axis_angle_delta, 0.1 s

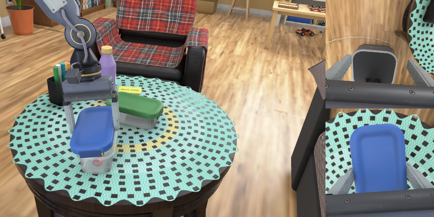R 352 -502 99, -16 -21 -96, -37 92 -14, 97. L 445 -26 280, 0 0 -100, 0 -100 0, 110. Camera -182 -844 522, 82 26 -50, 34 -94 7

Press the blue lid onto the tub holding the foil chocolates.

right position: 0.0 0.0 -1.3; rotation: -0.31 -0.78 0.55 0.1; gripper: 8.6
left position: 0.0 0.0 0.0
